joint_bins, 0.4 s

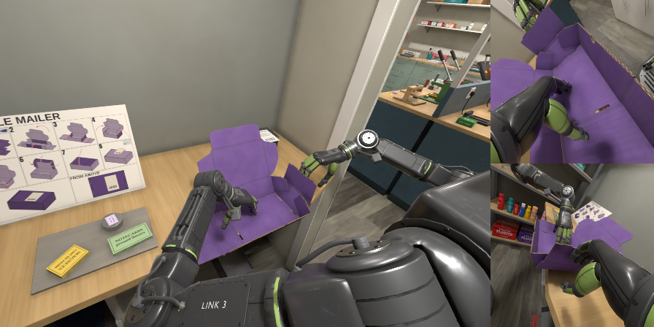R joints 42 44 -44 96 102 -61 -43, 461 -103 966, -6 38 -92, 28 89 35, 50, tips 15 15 124, 21 79 125, 4 79 125, -13 80 121, -28 81 109. L joints 34 43 -40 97 79 -68 -50, 459 168 875, 8 -1 -100, -19 98 -3, 96, tips 15 12 123, 21 -106 124, 4 -106 126, -13 -107 121, -28 -104 102. Torso joints 472. Base. Camera 8 404 1454, 73 -37 -58, -39 -91 10

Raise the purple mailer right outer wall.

152 105 115 115 120 101 109 133 128 128 128 128 127 128 128 128 128 128 128 128 128 128 128 128 128 128 128 128 128 128 234 128 128 128 128 128 128 128 128 128 128 128 128 128 128 128 128 128 128 128
